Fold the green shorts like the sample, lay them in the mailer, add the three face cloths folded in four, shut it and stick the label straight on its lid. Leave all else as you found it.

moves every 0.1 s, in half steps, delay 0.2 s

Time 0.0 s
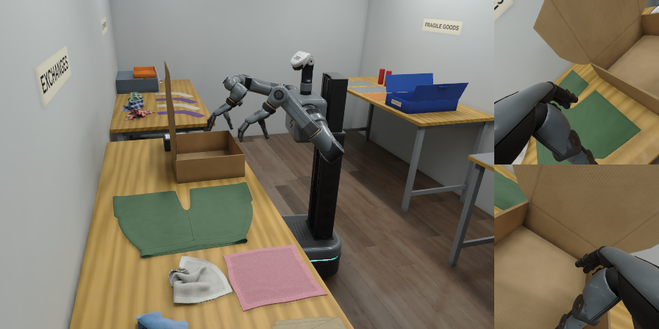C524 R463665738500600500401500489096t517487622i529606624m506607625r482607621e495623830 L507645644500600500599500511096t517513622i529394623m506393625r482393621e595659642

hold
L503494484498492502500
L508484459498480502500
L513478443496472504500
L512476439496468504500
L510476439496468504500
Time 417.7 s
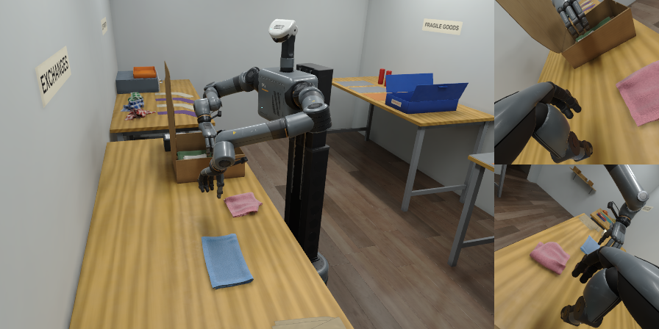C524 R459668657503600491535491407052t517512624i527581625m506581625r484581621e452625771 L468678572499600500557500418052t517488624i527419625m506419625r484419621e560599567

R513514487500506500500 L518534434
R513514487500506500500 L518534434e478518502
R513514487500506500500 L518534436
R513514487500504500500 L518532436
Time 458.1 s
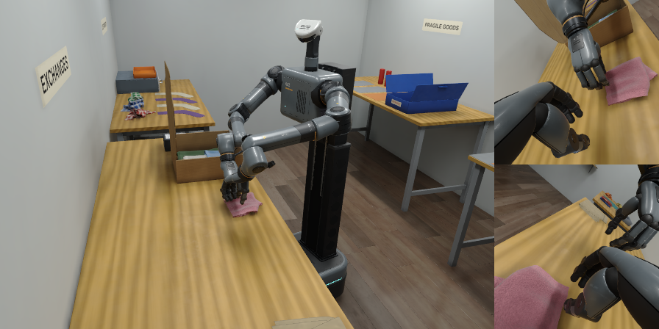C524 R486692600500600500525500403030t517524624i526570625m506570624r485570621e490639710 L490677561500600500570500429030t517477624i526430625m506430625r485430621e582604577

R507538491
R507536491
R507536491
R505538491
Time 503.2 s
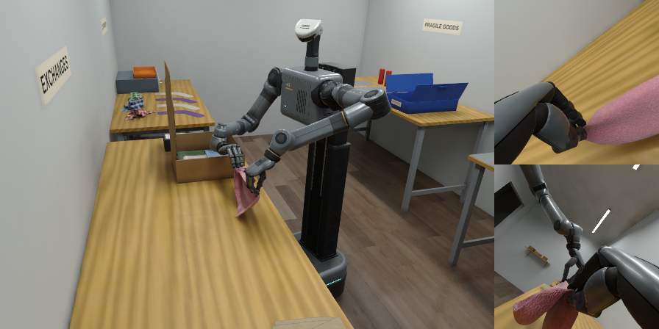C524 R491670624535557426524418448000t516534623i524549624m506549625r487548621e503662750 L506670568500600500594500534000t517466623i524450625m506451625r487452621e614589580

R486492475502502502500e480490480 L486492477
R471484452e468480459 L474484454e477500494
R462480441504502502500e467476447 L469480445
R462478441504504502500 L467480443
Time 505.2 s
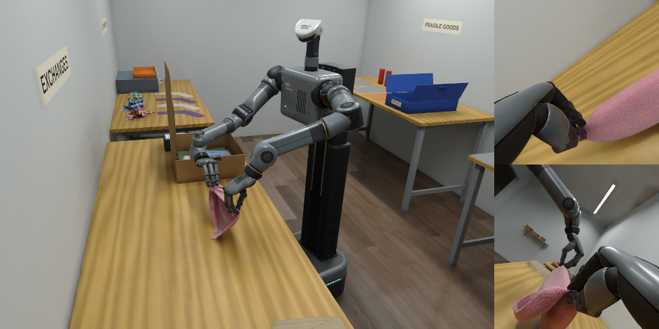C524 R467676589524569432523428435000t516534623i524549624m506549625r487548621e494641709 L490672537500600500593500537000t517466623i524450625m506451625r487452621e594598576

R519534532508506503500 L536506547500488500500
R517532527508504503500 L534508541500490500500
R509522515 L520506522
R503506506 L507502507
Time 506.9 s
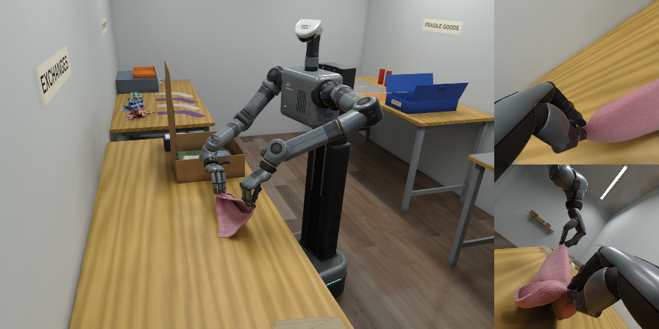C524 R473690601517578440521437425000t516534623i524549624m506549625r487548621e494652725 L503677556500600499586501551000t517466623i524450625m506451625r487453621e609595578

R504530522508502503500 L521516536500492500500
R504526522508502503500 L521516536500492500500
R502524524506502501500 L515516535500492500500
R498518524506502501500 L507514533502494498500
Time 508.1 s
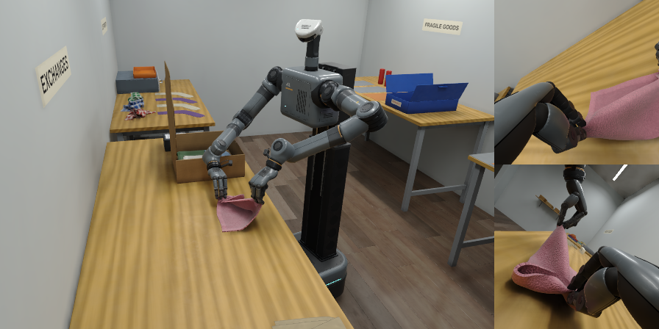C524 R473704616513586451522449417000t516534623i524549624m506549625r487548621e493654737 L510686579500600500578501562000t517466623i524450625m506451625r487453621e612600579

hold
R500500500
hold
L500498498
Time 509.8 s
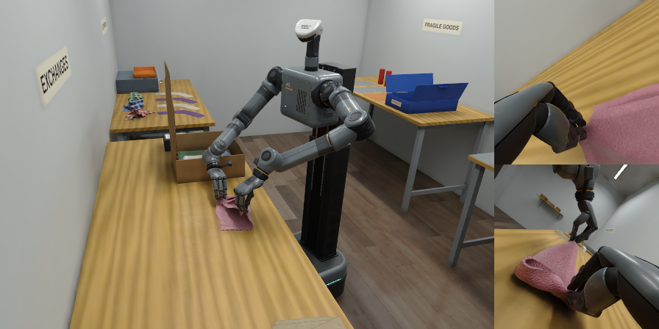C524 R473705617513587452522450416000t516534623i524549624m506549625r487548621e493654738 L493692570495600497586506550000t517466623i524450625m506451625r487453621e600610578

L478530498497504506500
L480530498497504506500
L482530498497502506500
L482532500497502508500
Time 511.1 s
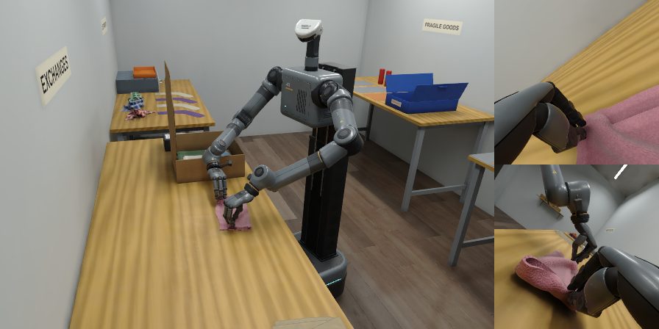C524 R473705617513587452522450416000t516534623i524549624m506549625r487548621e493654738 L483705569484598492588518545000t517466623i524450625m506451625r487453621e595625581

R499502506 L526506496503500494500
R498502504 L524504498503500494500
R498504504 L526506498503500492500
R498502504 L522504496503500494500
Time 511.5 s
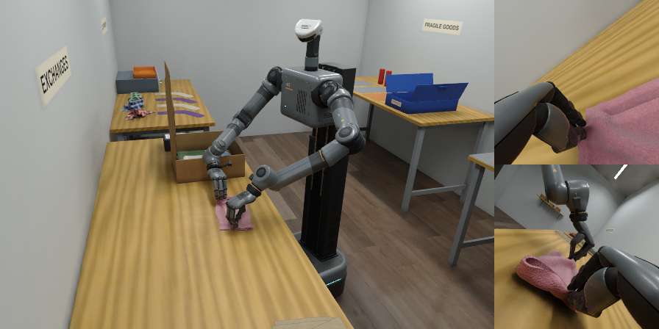C524 R473705618513587452522450416000t516534623i524549624m506549625r487548621e493654738 L488706568488599494588513545000t517466623i524450625m506451625r487453621e597622580

L514504499
R500500502 L506502499502500498500
hold
R500500500
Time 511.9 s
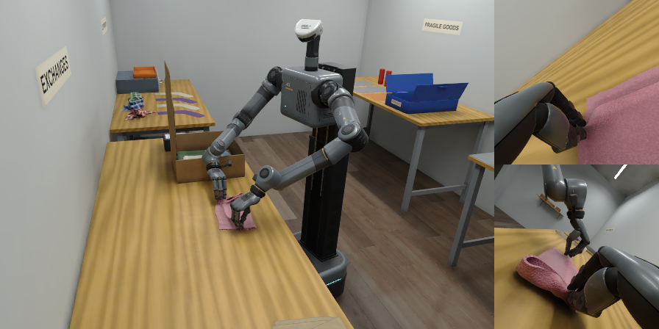C524 R472706618513587452522450416000t516534623i524549624m506549625r487548621e494654739 L492707568492600496589509545000t517466623i524450625m506451625r487453621e598620580

hold
hold
R500500500502500502500t505532486i498480490 Lt504468486m500511494
R500500502504500502500t503523491i499489494m500496496r500506500 L500498500t503477491i499512494m500504496r500494501
R498500504504500502500t501504499i501507500m500512501r499513501 L502498500t501496498i501494500m500489500r499487501
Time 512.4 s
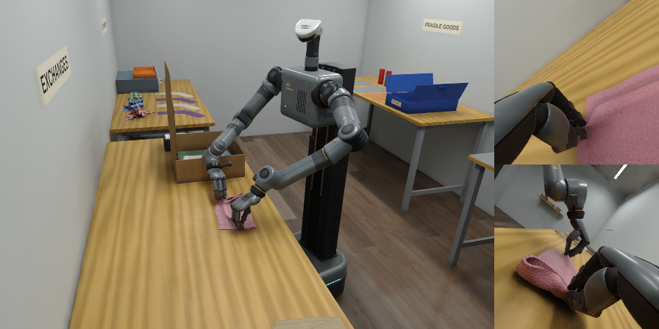C524 R472706618513587452522450416000t516534623i524549624m506549625r487548621e493654739 L492707568492600496589509545000t517466623i524450625m506451625r487453621e598620580

R498500504504500502500t501490501i502518501m500519500r498521500 L502498500t500510501i502482500m500481500r498479500
R500502502504500502500t501487501i502519500 L502498500t500513501i502482500m500485500r498483500
R500502502504500502500t501487501i501515499m500512499r499510499 Lt500513501i501485499m500488500r499490499
R500500504504500500500t500495500i501506499m500505499 Lt500505501i501494500m500495500
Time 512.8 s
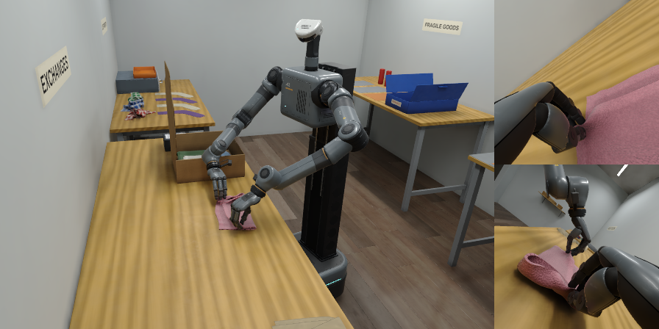C524 R472706619512588455523453415014t517531623i525561625m506563625r486564621e492653739 L492707567492600496589509545014t517469623i525439625m506437625r486436622e598619580

R500500504504500500500i500501500m500502500 L502498500t500501500i500499500
hold
hold
hold
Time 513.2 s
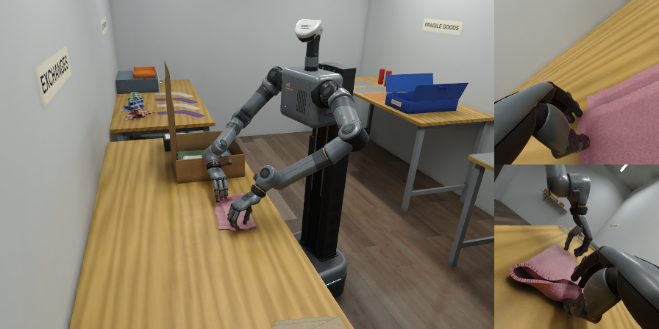C524 R472706620512590457523456413031t517523623i526571624m506570625r485570621e492653739 L492706567492600496589509545030t517477624i526429625m506430625r485430621e599619580

R495500513510500503500 L500496498500502500500
R492502527521500506500 L500492498
R493502533523500508500 L498488500500502498500
R493504533523500506500 L498488500502502496500
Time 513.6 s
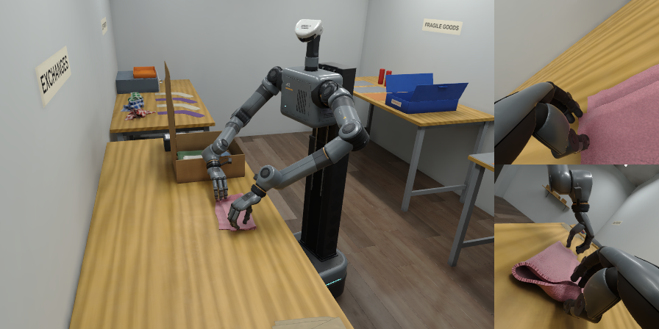C524 R471707623509593464524463410031t517523623i526570624m506570625r485570621e490651741 L492706567492600496589509545030t517476623i526430625m506430625r485430621e599618579

R493504531523500506500 L498488498502502498500
R493504531523500506500 L500490498502504498500
R493504531523500506500 L500490498e498484496
R495498529523502506500 L498488498500504498500e491480495
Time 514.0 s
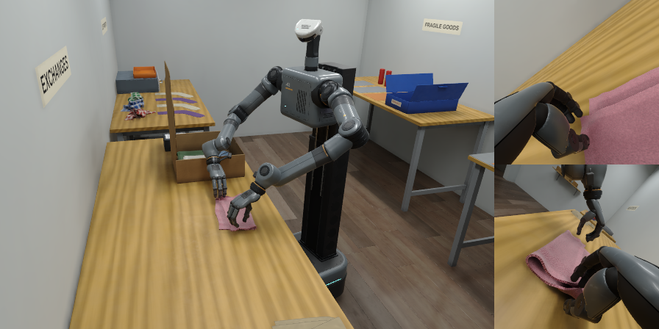C524 R469708631505598481525481405031t517523623i526570624m506570625r485570621e487648744 L492703567494600498590506543030t517476623i526430625m506430625r485430621e598615579

R496474522518510504500 L490478501502510496500
R497450514514518503500 L482470504501518494500
R497438510512522501500 L478466504501522494500
R497440508510520501500 L480468502503522494500
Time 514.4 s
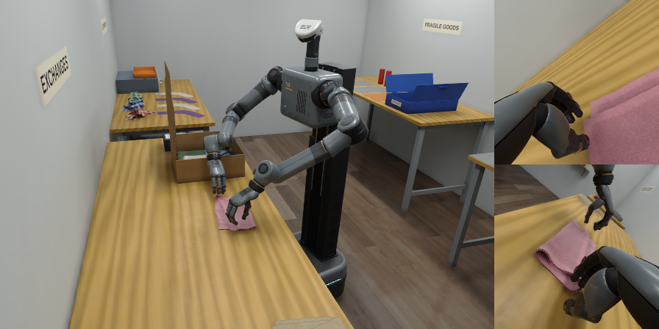C524 R468703636501600495518495402031t517523623i526570624m506570625r485570621e484645747 L490699567497600499594503535030t517476623i526430625m506430625r485430621e595610577

R498464504506512501500 L488478501
hold
L500500500500500500500
R502500500
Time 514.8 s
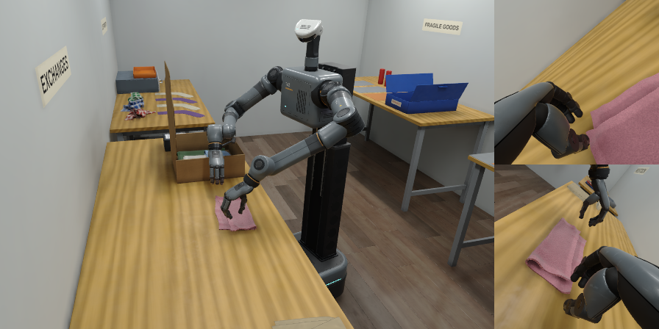C524 R468694637500600500508500400031t517523623i526570624m506570625r485570621e483644748 L487694567500600500597500526030t517476623i526430625m506430625r485430621e592604577

R502500500500502500500t500502500i500498500m500498500r500498500 L500500500500498500500t500498500i500502500m500502500r500502500
R500500502500510500500t500504500e500500504 L494504505500488500500t500496500m500501500
R502500502500518500500t500502500 L489506507500476500500t500498500m500502500
R502502500500522500500t500504500i500498500m500498500 L486506505500468500500t500496499i500503499
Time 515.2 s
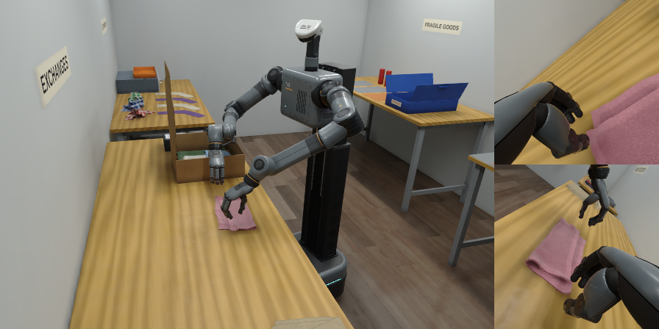C524 R468694637500600500505500400027t517525623i526569624m506569625r485569621e483644748 L487695568500600500596500530027t517475623i526431625m506431625r485431621e591606577

R502504500500522500500t499500500i500499500m500500499 L486506505500468500500t500501500i500501500
R502502500498522500500t500499500m500501500 L486506505498468500500
R502502502500522500500m500501500 L487508507498468500500
R500502502500522500500t500499500 L487506507500468500500i500499500
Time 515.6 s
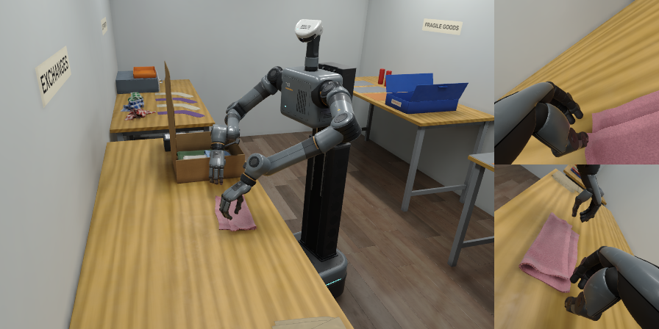C524 R468695637500600500488500401025t517526623i525567624m506568624r485568621e486647749 L484696569500600500586500552025t517474623i525433625m506432625r486432621e589611578

R500502500500524500500 L486506505500468500500
R502502500500522500500 L488508505500468500500
R502502500500522500500 L488508505500470500500e473516509
R502502498500528500500 L488508505498470500500e471514509
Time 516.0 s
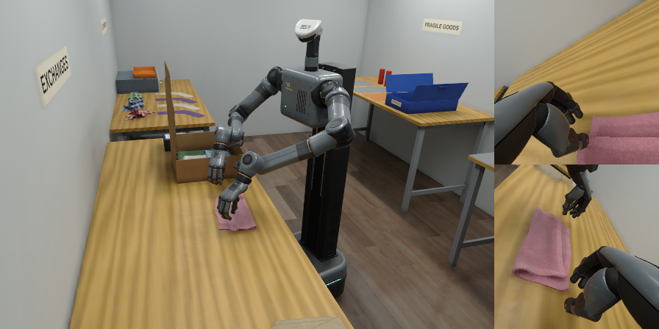C524 R468695637500600500471500404026t517526623i525567624m506568624r485568621e489651749 L481698570500600500570500571026t517474623i525432625m506432625r486432621e584617579

R504502498500532500500 L491510507498470500500
R504506498500534500500 L493514507500470500500
R502504498500534500500 L492514505500470500500
R502504498500534500500 L493514507500470500500
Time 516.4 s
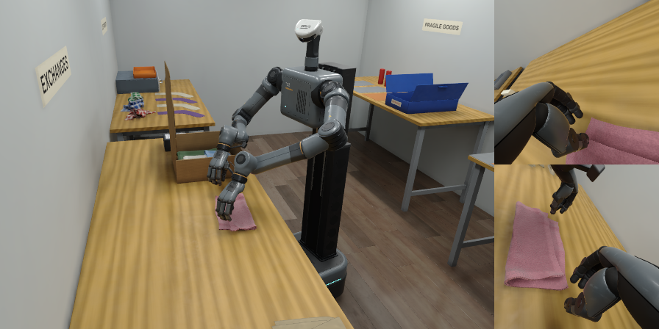C524 R469696637500600500449500414026t517526623i525567624m506568624r485568621e494655747 L479700571500600500552500585026t517474623i525432625m506432625r486432621e578621582

R502504498500532500500 L493514507500470500500
R504504498500532500500 L493514507500470500500
R504502498500532500500 L493512507500472500500
R502502498500520502500 L496506504500482500500
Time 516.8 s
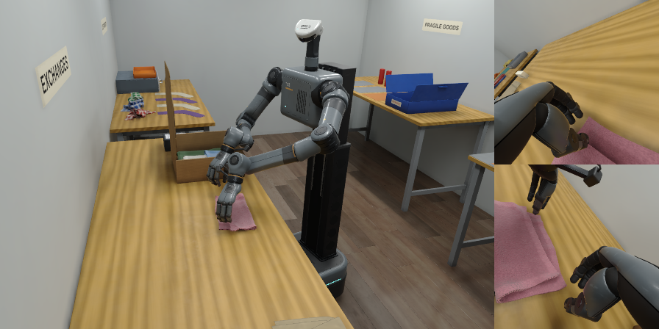C524 R469697637501600500429500430026t517526623i525567624m506568624r485568621e499659743 L477703573500600500531500595026t517474623i525432625m506432625r486432621e572626585

L498502502
hold
L500500500
L500502500
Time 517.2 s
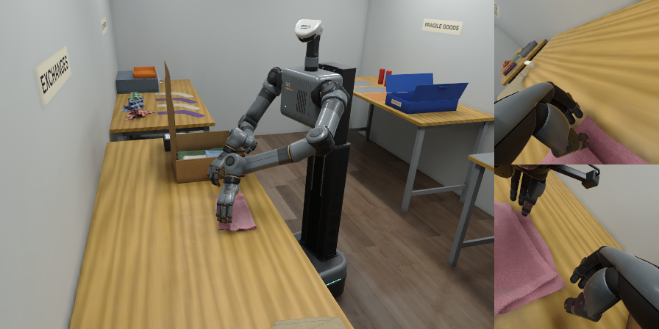C524 R470697636500600500423500436026t517526623i525567624m506568624r485568621e501660741 L476704573500600500523500597026t517474623i525432625m506432625r486432621e569627587

L500516500
L500532500e491508507
L500530500
L500518500
L502512500
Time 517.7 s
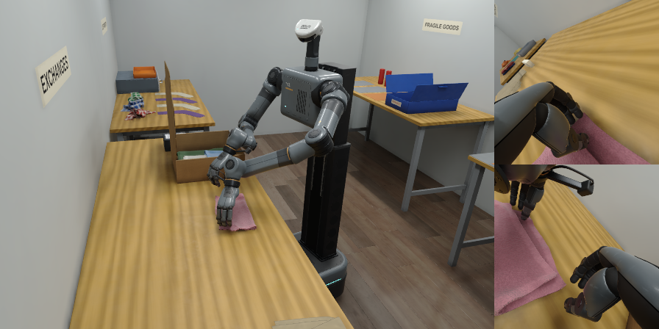C524 R470697636500600500423500436026t517526623i525567624m506568624r485568621e501660741 L476709573500600500523500597026t517474623i525432625m506432625r486432621e568629588

L500510500
L500508500
hold
hold
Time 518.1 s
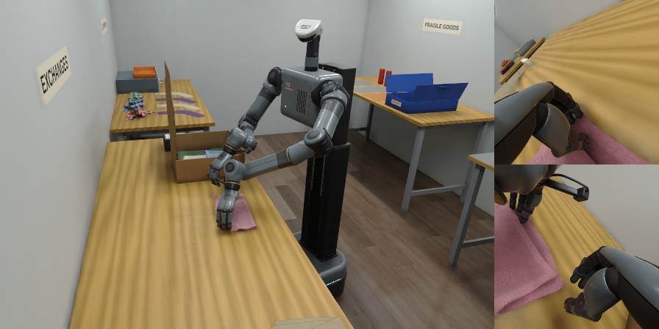C524 R470697637500600500423499436026t517526623i525567624m506568624r485568621e501660741 L476711573500600500523500597026t517475623i525432624m506432624r486432621e568630589

Lt500496500i500504500m500505500r500505500
R500500500 L498504502
Lt500496500i500504500m500505500r500505500
Lt500496500i500505500m500505500r500505500
Lt500496500m500504500r500505500
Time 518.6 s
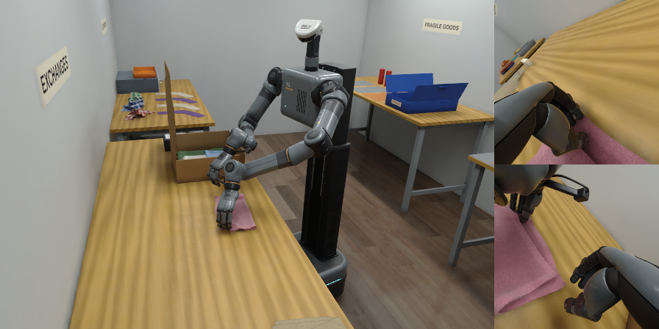C524 R470697637500600500423499436026t517526623i525567624m506568624r485568621e501660741 L476711573499600500523500597019t517472623i525435625m506437624r486437621e568630589

Lt500496500i500505500m500505500r500505500
Lt500495500i500505500m500504500r500505500
Lt500495500i500505500m500504500r500505500
L504504498t500495500i499505500m500504500r500505500
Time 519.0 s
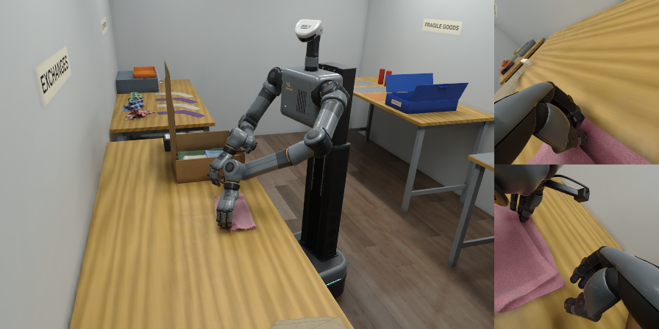C524 R470697637500600500423499436026t517526623i525567624m506568624r485568621e501660741 L476711573499600500523500597010t517468624i525441625m506443624r486443621e568630589

Lt500495500i499505500m500504500r500505500
L502506500t500494500i499506500m500504500r500505500
Lt500493499i499506499m500505500r500505500
L502506500t500497499i499507498m500505500
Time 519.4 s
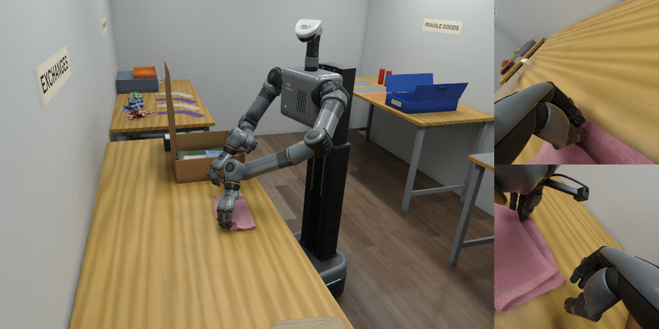C524 R470697637500600500423499436026t517526623i525567624m506568624r485568621e501660741 L476711573499600500523500597002t517465624i524446626m506447625r487448621e568630589

Lt500494498i500504498m500501499
Lt502481494i499511496m500504497
Lt504468487i499517493m500507495
Lt505461481i498523489m500511494
hold
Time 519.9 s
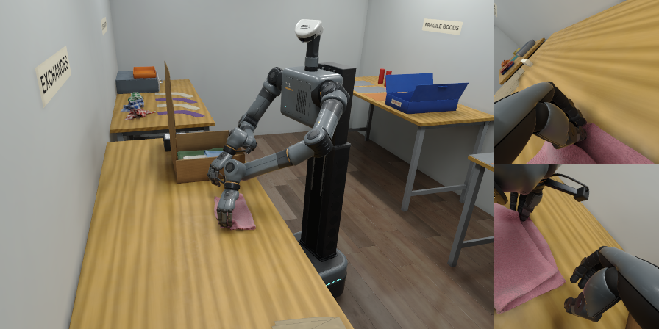C524 R470697637500600500423499436026t517526623i525567624m506568624r485568621e501660741 L476711573499600500523500597000t516464624i524448625m506448625r487452621e568630589

hold
hold
R499504494500512498500 L502498500500510498500
R499508490500524498500 L502490500500522498500
R499510488500528500500e511502471 L502486500500526500500
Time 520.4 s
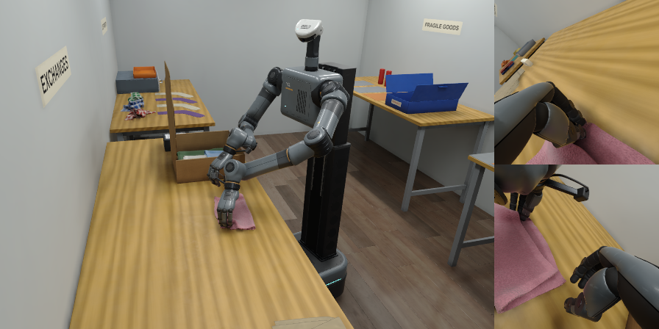C524 R470698636500600500421500439026t517526623i525567624m506568624r485568621e502661740 L476710573500600500526500597000t516464624i524448625m506448625r487452621e568629588

R501508490500530502500 L502482498500526500500r500501500
R501508492500530500500 L500480500500526500500
R501510492500528500500e503496470 L500480502500526500500
R499510490500528500500e491488471 L500486500500530500500
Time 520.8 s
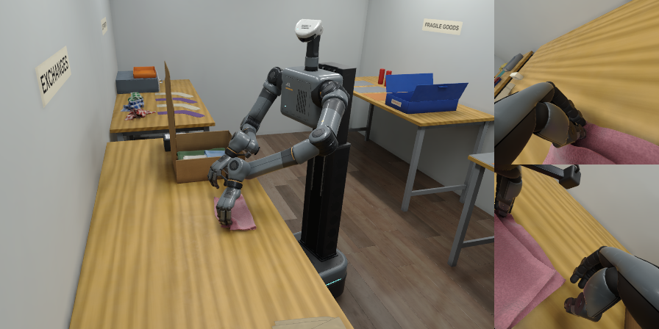C524 R470700634500600500409500458026t517526623i525567624m506568624r485568621e505661734 L477707573500600500544500590000t517463624i524448625m506448625r487452621e573626585

R497510488500528500500e499490468 L500490498500534500500
R499512488500528500500e511496465 L502492500502534500500
R503512488500528500500e515498462 L502492498502534502500
R503510488500528500500 L502492498500536502500
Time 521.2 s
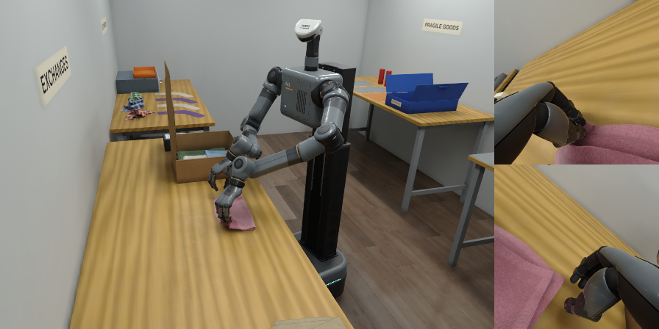C524 R469702632500600500402500479026t517526623i525567624m506568624r485568621e505660727 L477704573500600500565500576000t517463624i524447625m506448625r487453621e578622582

R501510488500526500500 L504492498500532500500
R499508492500516500500 L502496500500520500500
R500502498
hold
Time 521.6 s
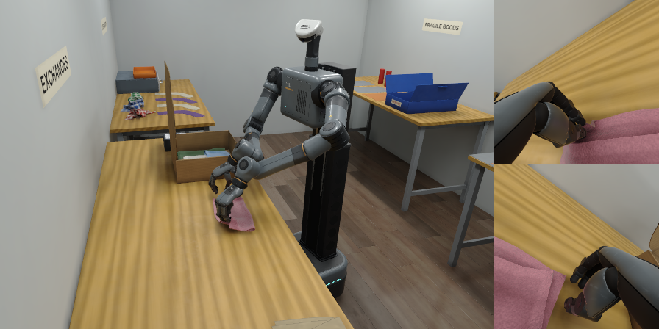C524 R470704629500600500400500497026t517526623i525567624m506568624r485568621e508659720 L477703572500600500580501560000t517463624i524447625m506448625r487453621e581619580

R500500502500500500500
hold
R500500498
R495508490
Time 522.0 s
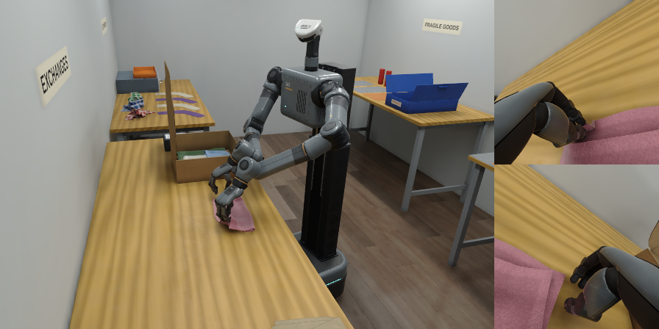C524 R470704629500600500400500497026t517526623i525567624m506568624r485568621e508659720 L477703573500600500580501560000t517463624i524447625m506448625r487453621e581619580

R492516481
R490520477
R490520479
R495518486
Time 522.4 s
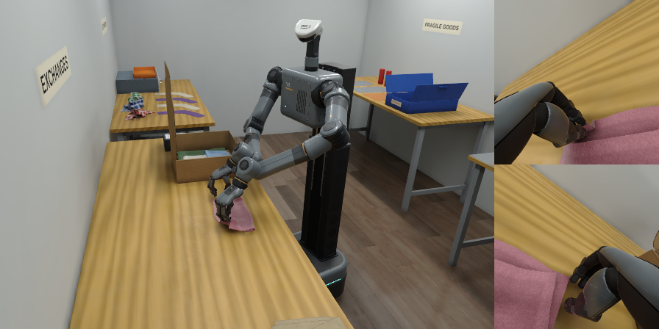C524 R468707626500600500400500497026t517526623i525567624m506568624r485568621e508657716 L477703573500600500580501560000t517463624i524447625m506448625r487453621e581619580

R500514496
R500512500
R500512502
hold
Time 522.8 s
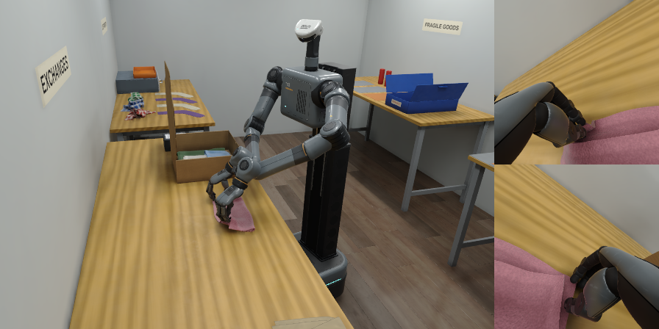C524 R467711624500600500400500497026t517526623i525567624m506568624r485568621e509656714 L477703573500600500580500560000t517463624i524447625m506448625r487453621e581619580

R500504500i500501500
hold
L500500500
R500504502
R500506502
R500508502
Ri500501501
hold
Rt500499501
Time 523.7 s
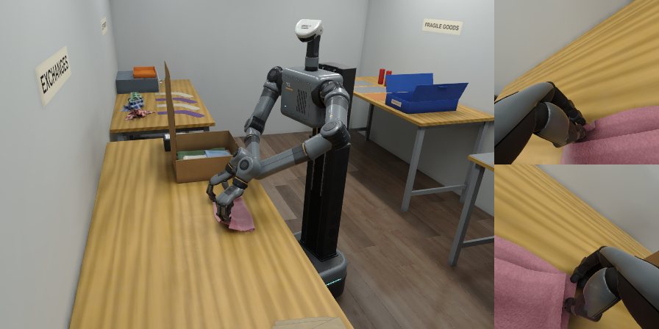C524 R467711624500600499400500497026t517526623i525568625m506568624r485568621e509656714 L477703573499600500580501560000t517463624i524447625m506448625r487453621e581619580

hold
Rt500501500i500496500m500497500r500498500
Rt500505500i499494500m500495500r500496500
Ri499493500m500495500r500496500
Rt500505500i499493499m500495500r500496500
Rt500506500i499493499m500495500r500496500
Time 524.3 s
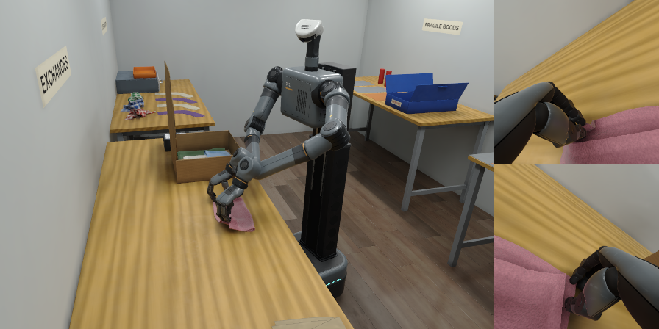C524 R467711624500600499400500497019t516528624i525563625m506564625r486565621e509656714 L477703573499600500580501560000t517463624i524447625m506448625r487453621e581619580

Rt500506500i499493500m500495500r500496500
Rt500507499m500495500r500496500 L498500500
R496510502t501508499i499494500m500495500r500496500
Rt501507499i499493499m500495500r500496500
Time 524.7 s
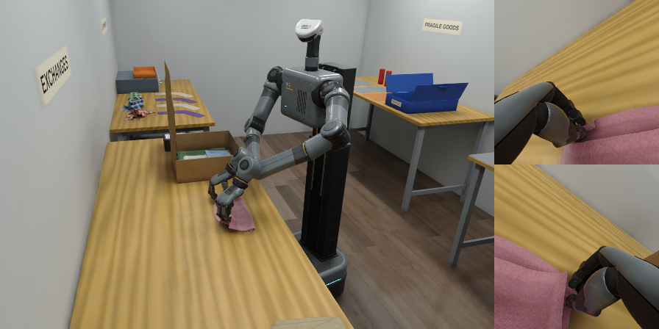C524 R468711624500600499400500497008t516533624i524556625m506558625r486560621e509656714 L477703573499600500580501560000t517463624i524447625m506448625r487453621e581619580

Rt501506500i499493499m500495500r500495500
Rt501501499i500497499m500495500r500495500
Rm500494499r500495500
Rt501510497i500495498m500498498r501493500
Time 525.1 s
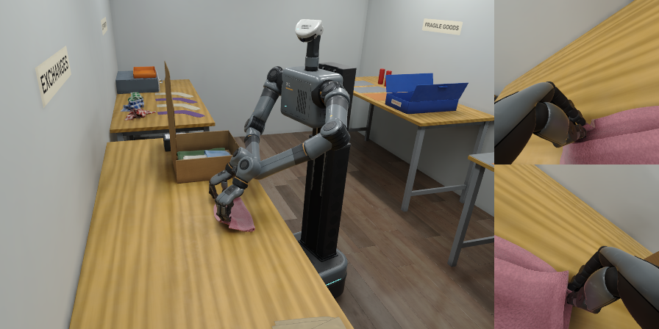C524 R467711624500600499400500497001t516534625i524551625m506553625r487555621e509656714 L477703573499600500580501560000t517463624i524447625m506448625r487453621e581619580

Rt503525492i499489495m500495497 L500500498
Rt505536485i499482492m500492495
Rt506539482i498480490m500491495
hold
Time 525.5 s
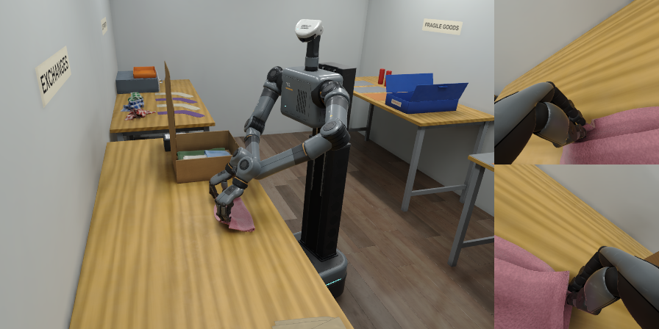C524 R467711624500600499400500497000t516535624i524549624m506551624r487548621e509656714 L477703573499600500580501560000t517463624i524447625m506448625r487453621e581619580

Rt506537482
hold
L498502500
hold
R498504504 L500498500
R499478506502496500500 L504484500500498500500e503480494
R499450506502490500500 L506468499500496500500e505472491
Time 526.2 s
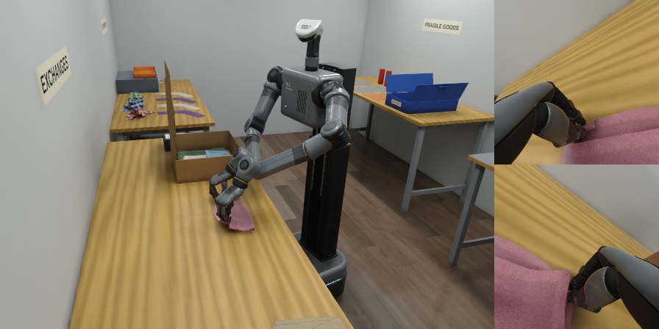C524 R467711624500600499400500497000t516537624i524550625m506551624r487548621e509656714 L477703573499600500580501560000t517463624i524447625m506448625r487453621e581618580

R501432506500488500500i498478489 L508460497500496500500e513476493
R505426506500488502500 L514458499500496500500
R515430507500488504500 L522450502498494500500
R523434510499488506500e488502517 L526442504496494502500
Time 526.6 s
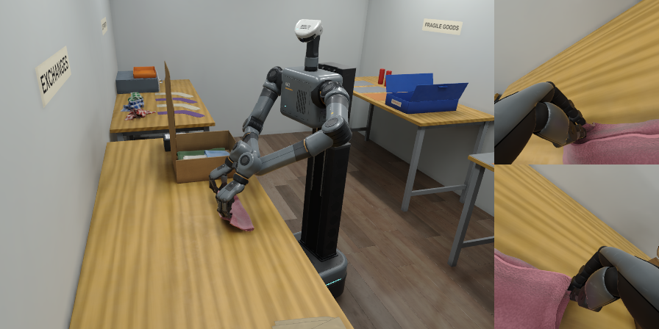C524 R467700625500600500401500490000t514542623i524550625m506548623r487548621e506656717 L479696572499600500578501562000t517463624i524447625m506448625r487453621e584613579

R525434512499490508500e488502517 L531440505496494504500
R527434512499488508500e491500513 L531440507496494504500
R527434512499488506500e491498511 L531440507496494504500
R525436512499488506500 L529440505496496504500
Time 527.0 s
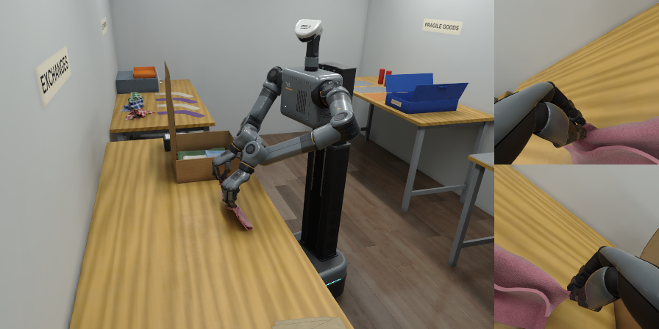C524 R472685627495600499402495481000t514542623i524550625m506548623r487548621e504657721 L485684573497600497575504566000t517463624i524447625m506448625r487453621e592606577

R513438507499492508500 L514440501496496504500
R498440502499494508500 L500442498496496502500
R492440501499496506500 L492442499496498502500
R490442503499496506500 L490442499496498502500
